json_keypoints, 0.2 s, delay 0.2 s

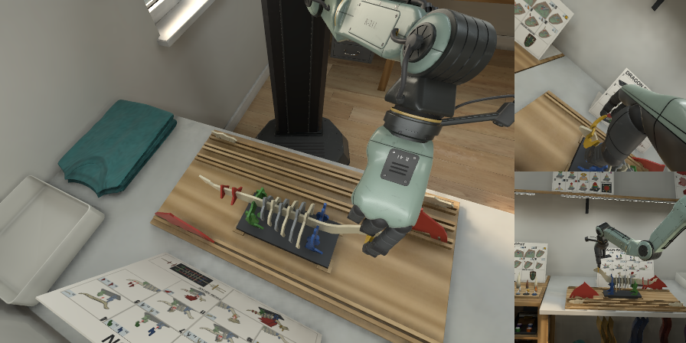R 763 147 222, -1 -6 -100, 94 -34 1, 47, tips 19 11 149, 19 102 150, 8 54 76, -14 51 68. Base. Camera 936 26 656, -52 -17 -84, -10 99 -14
{"arm": {"points": [764.3, 153.8, 341.3, 731.2, 158.2, 221.2, 794.7, 135.4, 221.8], "thumb": [18.7, 11.1, 148.6], "index": [19.2, 101.6, 149.7], "middle": [8.0, 53.7, 76.2], "ring": [-13.7, 51.3, 67.6]}, "base": [0.0, 0.0, 0.000]}

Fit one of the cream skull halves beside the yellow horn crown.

{"arm": {"points": [763.4, 153.7, 349.2, 727.6, 159.2, 229.1, 796.7, 134.3, 229.8], "thumb": [19.8, 8.2, 148.6], "index": [19.2, 105.4, 149.8], "middle": [8.0, 52.9, 90.0], "ring": [-13.6, 48.7, 80.2]}, "base": [0.2, 0.0, 0.000]}
